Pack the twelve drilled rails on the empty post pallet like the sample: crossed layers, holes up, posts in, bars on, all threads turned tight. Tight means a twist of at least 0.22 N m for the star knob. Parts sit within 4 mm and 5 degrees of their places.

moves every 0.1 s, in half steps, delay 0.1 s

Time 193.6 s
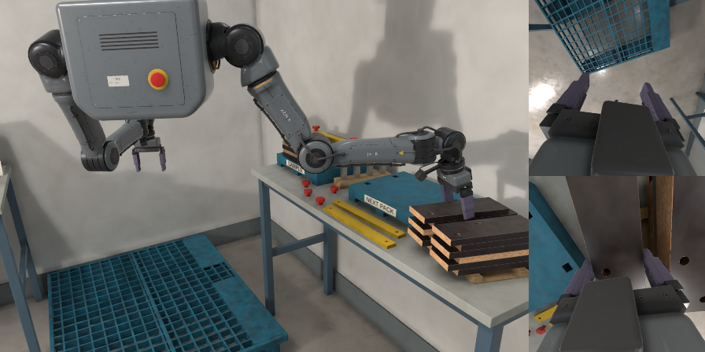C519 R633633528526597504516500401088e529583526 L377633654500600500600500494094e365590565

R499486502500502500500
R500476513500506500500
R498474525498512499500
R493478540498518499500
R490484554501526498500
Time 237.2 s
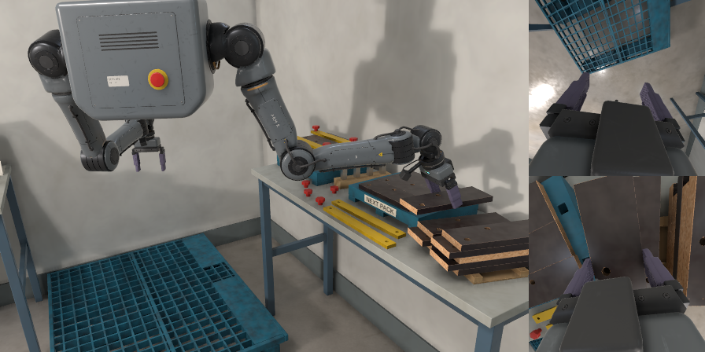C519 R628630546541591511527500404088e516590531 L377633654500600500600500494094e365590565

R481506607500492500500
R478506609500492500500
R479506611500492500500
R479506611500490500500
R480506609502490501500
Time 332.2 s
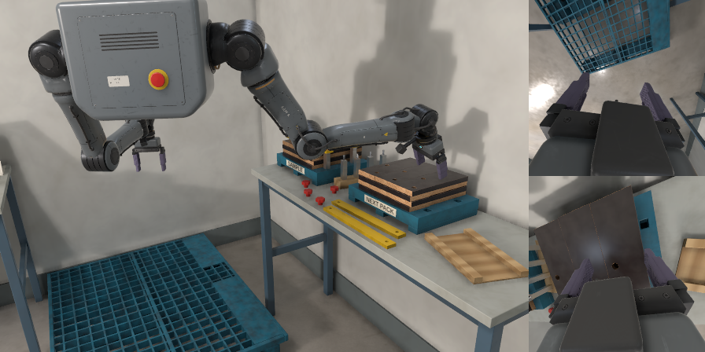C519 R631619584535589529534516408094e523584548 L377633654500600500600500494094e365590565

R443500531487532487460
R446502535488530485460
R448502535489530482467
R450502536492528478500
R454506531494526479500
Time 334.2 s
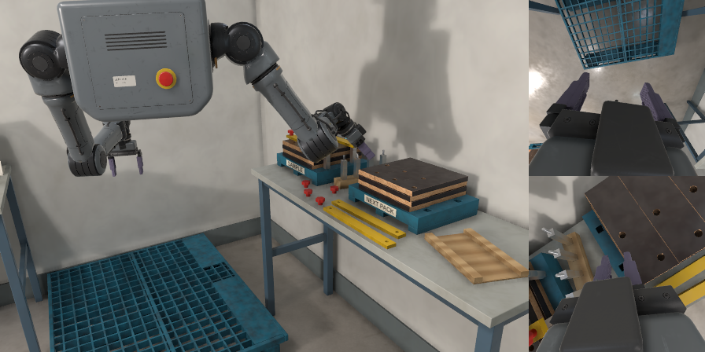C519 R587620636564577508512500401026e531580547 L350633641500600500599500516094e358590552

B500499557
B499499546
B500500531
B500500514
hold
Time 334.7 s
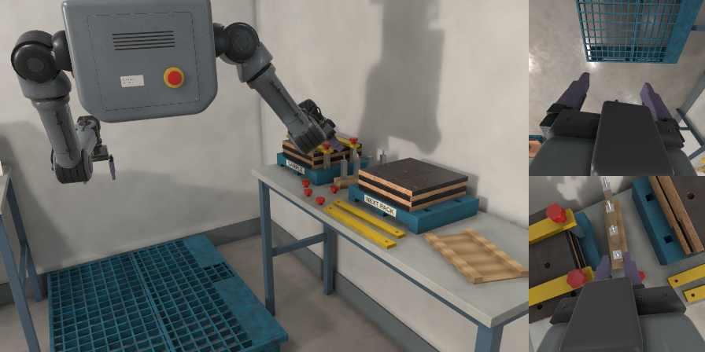C519 R567620659562577517527500404026e526580563 L332633629500600500595500531094e354590541

hold
hold
hold
hold
hold
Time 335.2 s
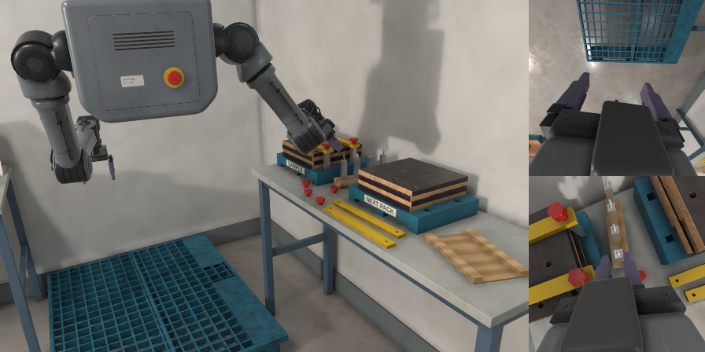C519 R568620659562577517527500404026e526580562 L333633629500600500595500530094e354590542

R506506500
R512512502
R516518503
R520522504
R518526504
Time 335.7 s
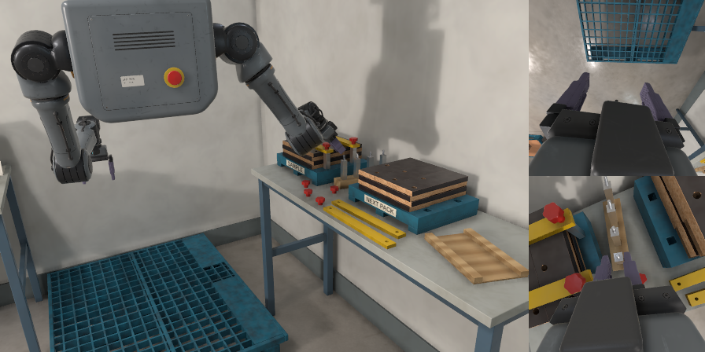C519 R572624660562577517527500404026e524582563 L333633629500600500595500530094e354590542

R516528503
R512526502
R508520503
R504514501
R502508501
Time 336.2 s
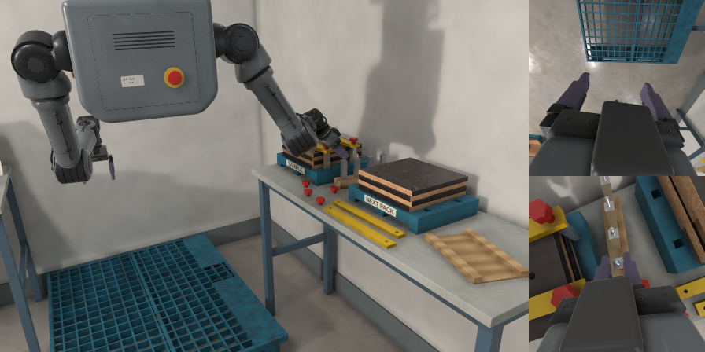C519 R575630660562577517527500404026e521583565 L333633629500600500595500530094e354590542

R500504500
hold
R500500500500498500474
hold
hold
hold
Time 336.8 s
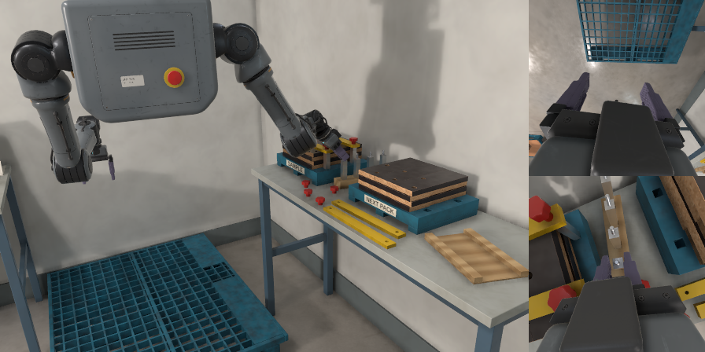C519 R575631660562577517528500404026e521583565 L333633629500600500595500530094e354590542

hold
hold
hold
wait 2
R500492500
R500484500
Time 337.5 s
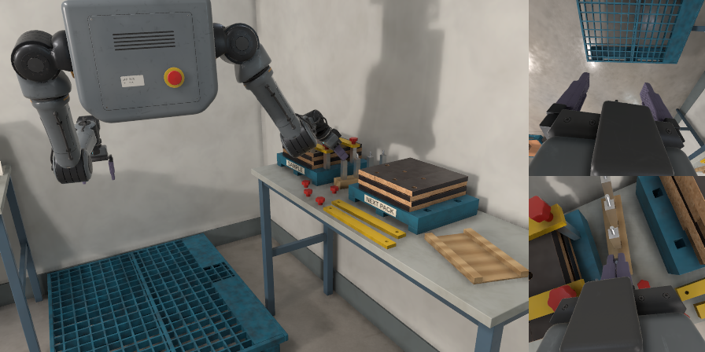C519 R575631660562577517528500404006e521583565 L333633629500600500595500530094e354590542

R502470501
R500458500
R501448496
R504440489
R508430477
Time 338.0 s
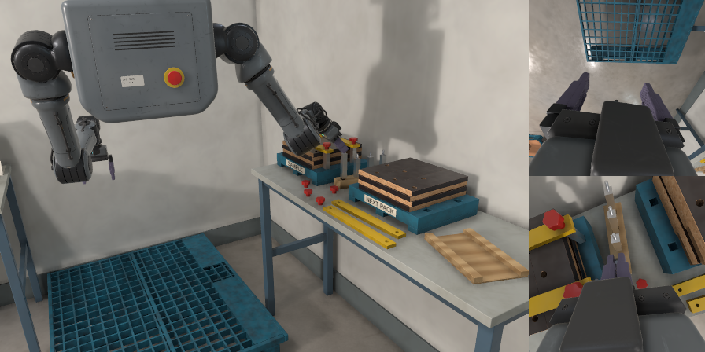C519 R575620660562577518528500404006e525581563 L333633629500600500595500530094e354590542

R510420470
R515414463
R522418455
R537436447500500500500
R552456439500498500500
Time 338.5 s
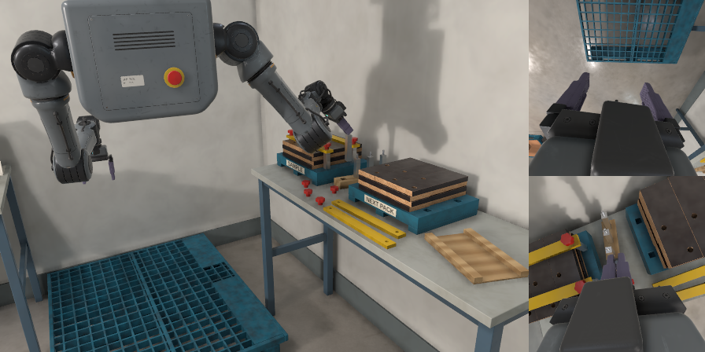C519 R579598649561577518528500404006e531578554 L333633629500600500595500530094e354590542

R565476431500496500500
R575492426501494498500
R580500426501494498500
R580500426
R580500426498496499500
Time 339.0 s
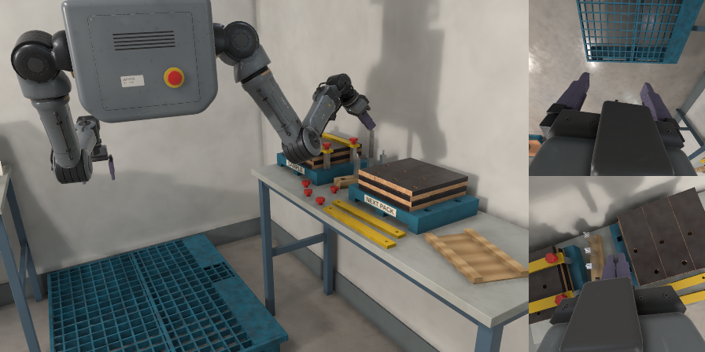C519 R599594630560577521532501405006e517587551 L333633629500600500595500530094e354590542

R581500424498494499500
R581500424501494498500
R580500426501496498500
R580500426500496500500
R582498426500494500500
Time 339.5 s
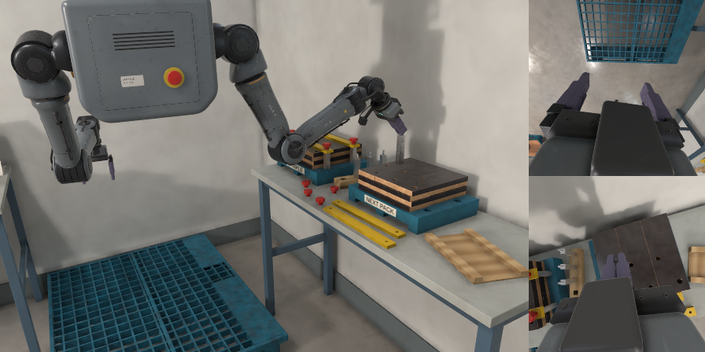C519 R621594609559577524537500407006e513587564 L333633629500600500595500530094e354590542

R580500426500494500500
R580500426501496498500
R580498426501496498500
R579496428500494500500
R576496431
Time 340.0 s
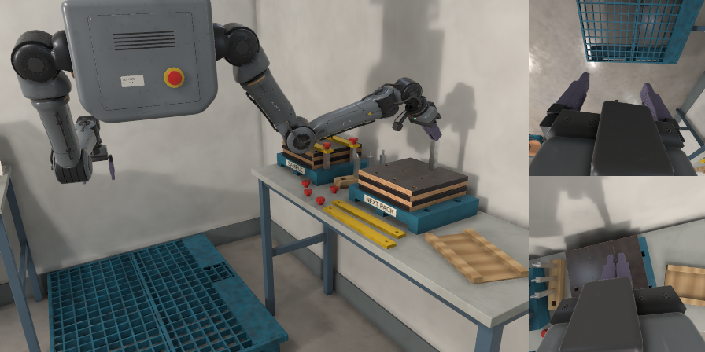C519 R643595588558577527542500409006e527578570 L333633629500600500595500530094e354590542

R567500438498496499500
R549510455
R532520473501498498500
R514542490
R501560503
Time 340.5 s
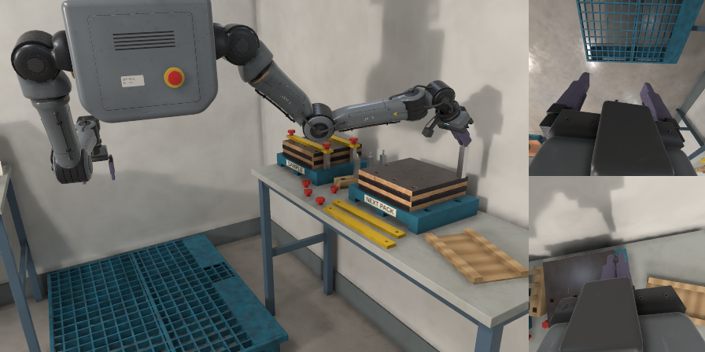C519 R657598576557576529545500411006e536571566 L333633629500600500595500530094e354590542

R496568507
R496564507
R498546506
R499528504
R499514502
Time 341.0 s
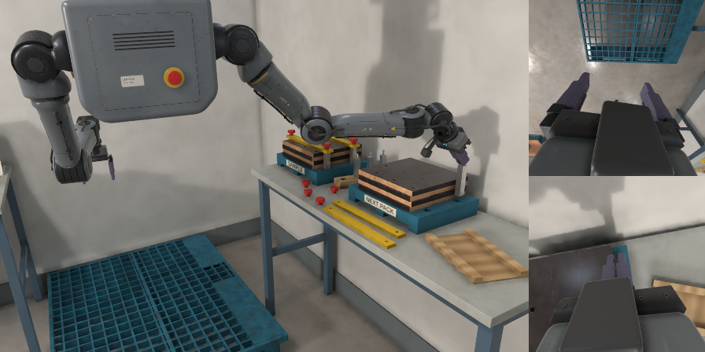C519 R656614577558576529545500411006e534574565 L333633629500600500595500530094e354590542

hold
hold
hold
R500502500
R500508500
R498514499
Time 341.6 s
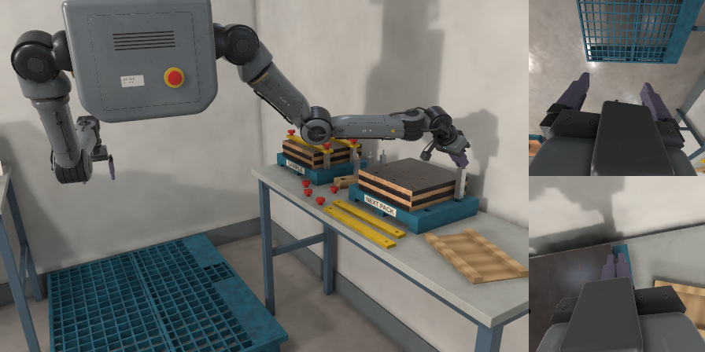C519 R656615577558576529545500411006e534574564 L333633629500600500595500530094e354590542

R498518499
R500516500
R500510500
hold
hold
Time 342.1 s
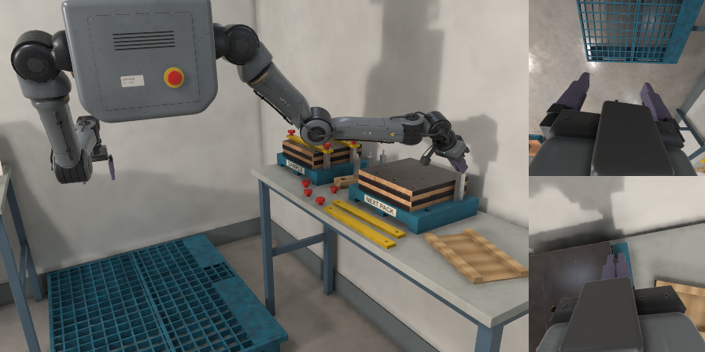C519 R656619577558576529545500411006e534574564 L333633629500600500595500530094e354590542

hold
R500502500
R500508500
R500516500
R500520500
R500520500
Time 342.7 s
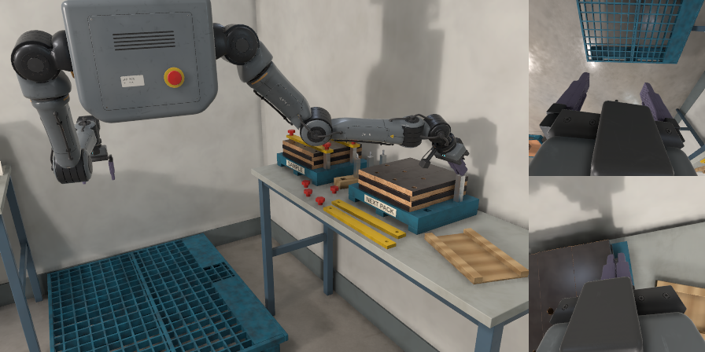C519 R656622577558576529545500411006e534574563 L333633629500600500595500530094e354590542

R500520500
R500516500
R500510500500500500520
hold
hold
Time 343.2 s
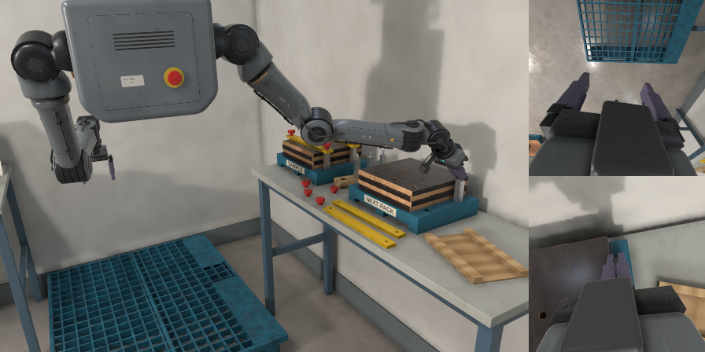C519 R656626577558576529545500411006e534574563 L333633629500600500595500530094e354590542

R500502500
hold
hold
hold
R498492499
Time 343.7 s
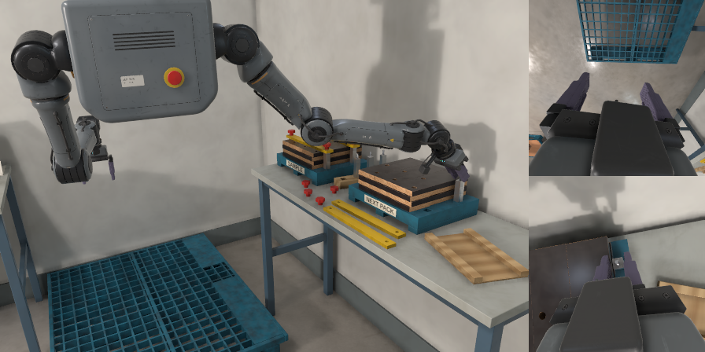C519 R656626577558576529545500411026e534574563 L333633629500600500595500530094e354590542

R496484499
R494472498
R491464501
R481466513499500502500
R469476530499502504500
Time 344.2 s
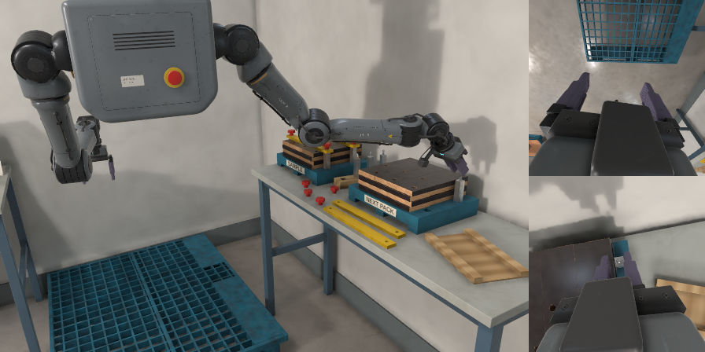C519 R653618578557577529545500411026e531576565 L333633629500600500595500530094e354590542

R453490552499504504500
R444498568499504504500
R435502579499504504500
R432502583499504504500
R432504583499504504500
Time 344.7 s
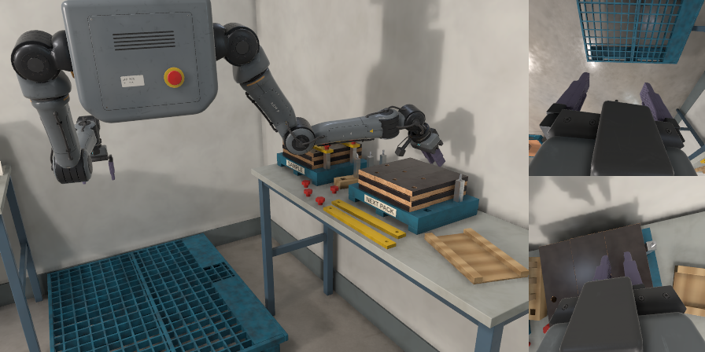C519 R637617596555579526541500409026e517584570 L333633629500600500595500530094e354590542

R432504583497506501500
R432504583497506501500
R431504585499504502500
R433502585500504500500
R434504583500504500500
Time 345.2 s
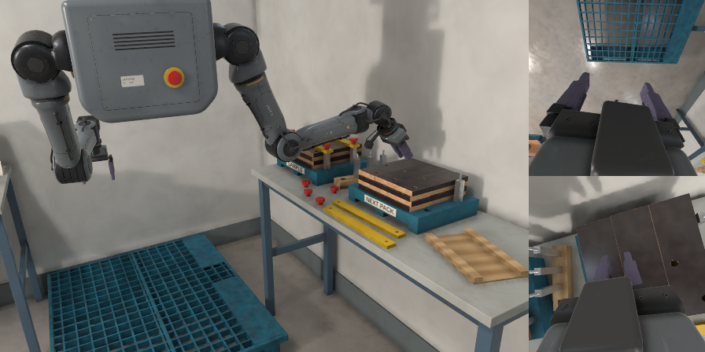C519 R618618620556580522537499407026e508588567 L333633629500600500595500530094e354590542

R432504583500506500500
R432504583501506498500
R433504585501504498500
R434506583501504498500
R433504585503506497500
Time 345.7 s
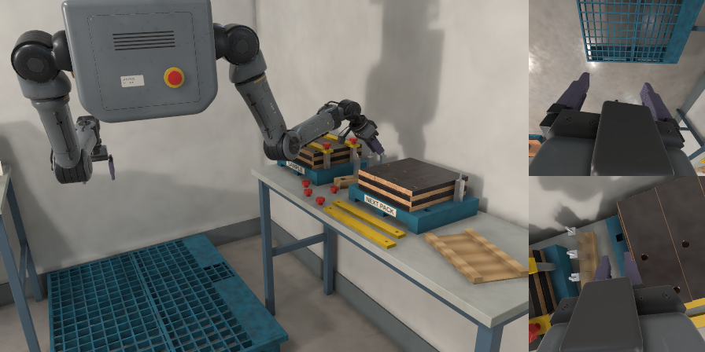C519 R599619643558579519532499405026e508588568 L333633629500600500595500530094e354590542

R436504584503506497500
R441504575501504496500
R451502564501504496500
R464502543
R478500526500502500500
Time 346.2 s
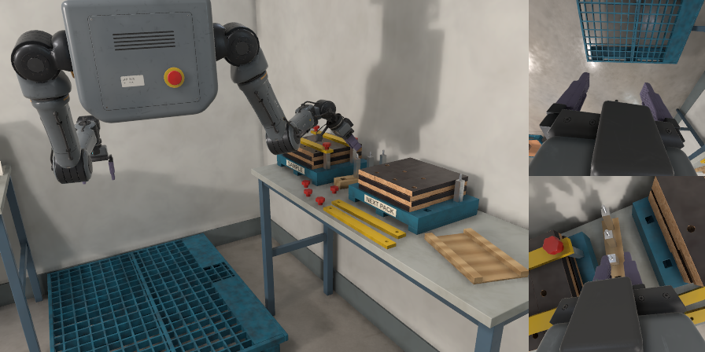C519 R584620661562577518528500404026e509585578 L333633629500600500595500530094e354590542

R490500511
hold
hold
R508510503
R515518505
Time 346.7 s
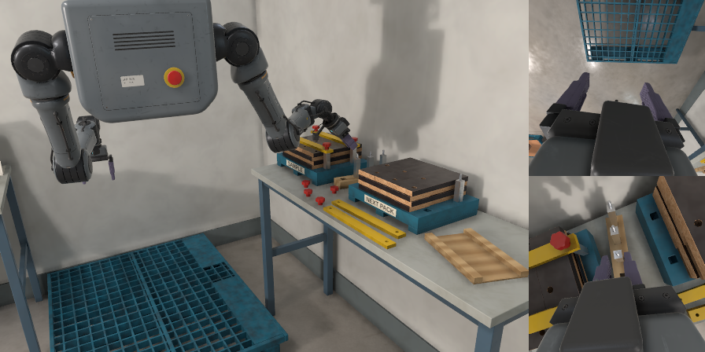C519 R584621663562577517527500404026e509584579 L333633629500600500595500530094e354590542

R521526507
R521532505
R518534504
R511530504
R506520502
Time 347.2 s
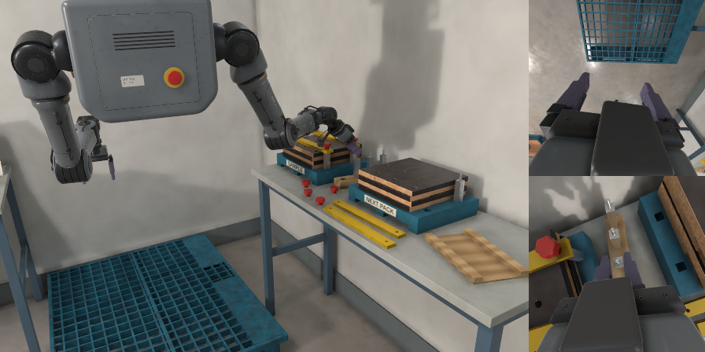C519 R589629664562577517527500404026e507583583 L333633629500600500595500530094e354590542

R504512501
hold
R500502500
R500500500500498500474
hold
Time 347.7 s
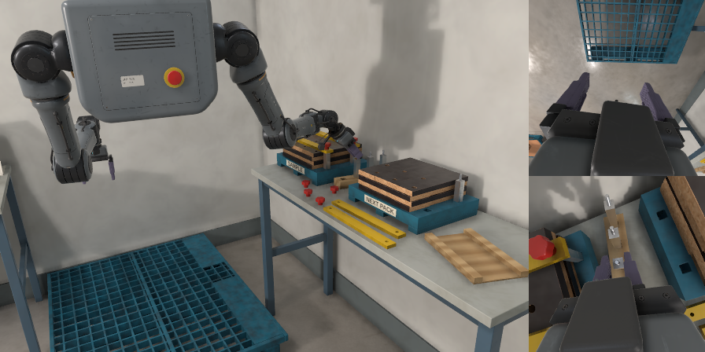C519 R589631664562577518528500404026e507583583 L333633629500600500595500530094e354590542

hold
hold
hold
hold
hold
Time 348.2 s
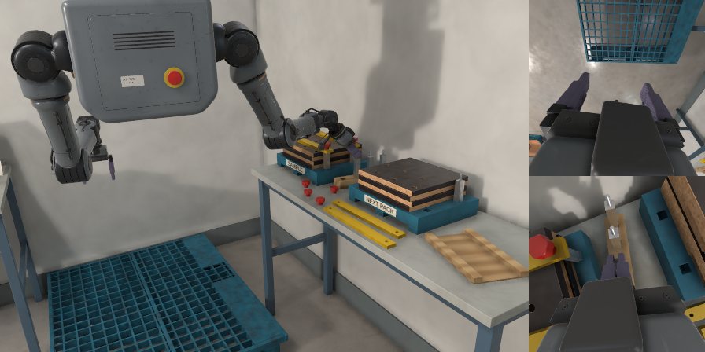C519 R589631664561577518528500404006e507583583 L333633629500600500595500530094e354590542

R500494500
R500484500
R502472501
R502462501
R501450496
R503444491
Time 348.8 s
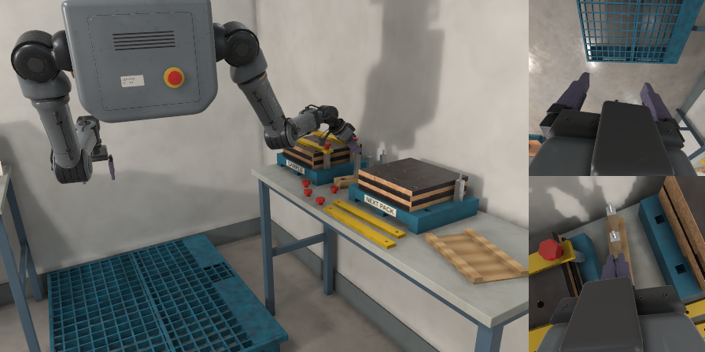C519 R589624664561577518528500404006e509583582 L333633629500600500595500530094e354590542

R506436481
R509426473
R512418464501500498500
R515416456
R519430445500500500500
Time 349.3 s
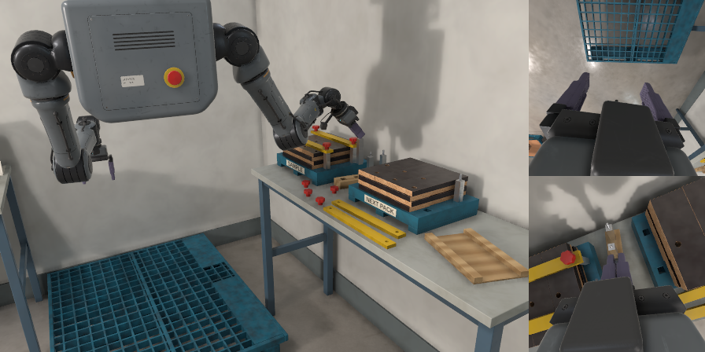C519 R591604657562576518528500404006e520581574 L333633629500600500595500530094e354590542

R523448432500498500500
R530472417500496500500
R533490408500496500500
R534498404500494500500
R536500400500494500500
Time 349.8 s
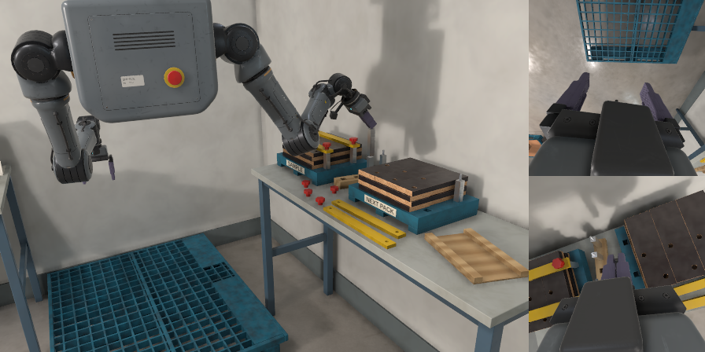C519 R599594636561576521532501405006e518585561 L333633629500600500595500530094e354590542

R536500400500496500500
R538500401499496497500
R538500401499494497500
R535500402500494500500
R535500402500496500500
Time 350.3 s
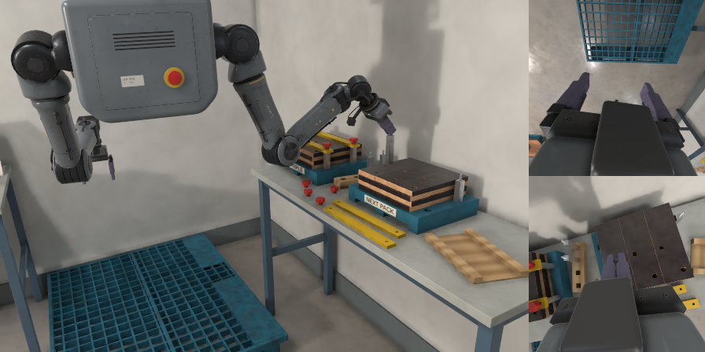C519 R609594608560576524537501407006e503591565 L333633629500600500595500530094e354590542

R535500402500496500500
R536500400500496500500
R536500400498496499500
R534500400498496499500
R533500401500496500500
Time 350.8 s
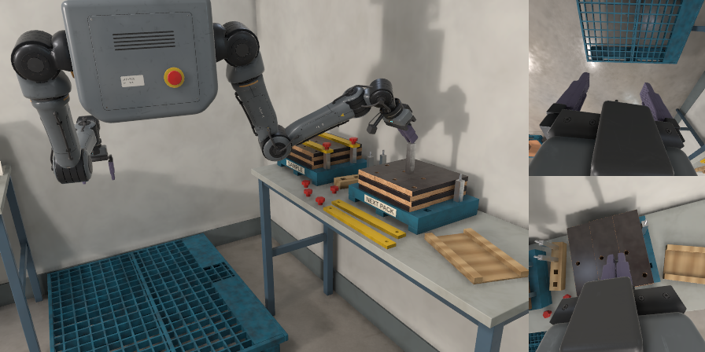C519 R619594581558577527542500409006e505586577 L333633629500600500595500530094e354590542

R530500411500496500500
R525502426500496500500
R518512447
R511526468498498499500
R504546489
